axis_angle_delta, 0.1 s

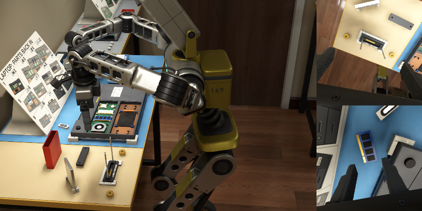R 482 -256 70, 0 0 -100, -94 -34 0, 42. L 381 302 270, 0 0 -100, 0 -100 0, 110. Base. Camera 206 1460 1054, -3 -83 -55, -100 6 -3

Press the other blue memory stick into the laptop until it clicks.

right position: 0.2 -0.3 -0.2; rotation: -0.78 -0.40 -0.48 0.4
left position: 0.0 0.0 0.0
base: 0.0 0.0 0.0
